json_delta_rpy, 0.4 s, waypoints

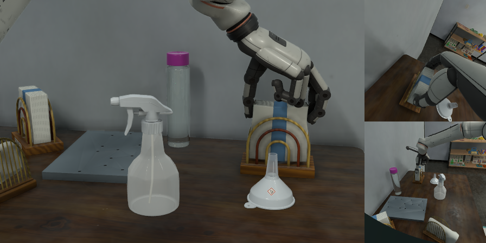R 847 -47 131, 20 9 -97, 41 -91 0, 105, tips 21 3 177, 34 128 178, 9 130 178, -14 58 91, -30 56 83. Camera -115 -462 400, 79 55 -27, 57 -82 -1

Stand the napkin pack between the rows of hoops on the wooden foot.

{"arm": {"position": {"x": -0.1, "y": 0.4, "z": -6.1}, "grip": 0.75, "thumb": {"thumb_x": 0.1, "thumb_y": 1.9, "thumb_z": 0.3}, "index": {"index_x": -0.1, "index_y": -0.5, "index_z": 0.1}, "middle": {"middle_x": 0.1, "middle_y": -1.2, "middle_z": -0.1}, "ring": {"ring_x": -0.1, "ring_y": -0.1, "ring_z": -0.8}, "little": {"little_x": 0.6, "little_y": 0.1, "little_z": -0.3}}}
